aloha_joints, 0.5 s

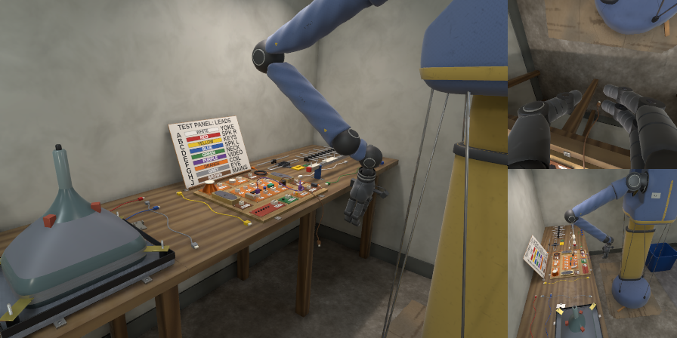R joints 22 67 -118 123 -23 -63 112, -37 -426 712, -21 -22 -95, 96 13 -24, 36, tips 0 -30 177, 15 29 178, -15 28 179. Torso joints 922. Base. Camera 960 195 1232, -59 -75 -29, -78 62 0
[0.387, 1.168, -2.059, 2.141, -0.410, -1.093, 1.955, 0.24, 0.000, -0.030, 0.177, 0.015, 0.029, 0.178, -0.015, 0.028, 0.179, 0.922, 0.000, 0.000, 0.000]

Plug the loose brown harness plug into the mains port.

[0.325, 1.196, -2.164, 2.022, 0.200, -1.154, 1.859, 0.24, 0.000, -0.030, 0.177, 0.015, 0.028, 0.178, -0.015, 0.028, 0.179, 0.922, 0.000, 0.000, 0.000]
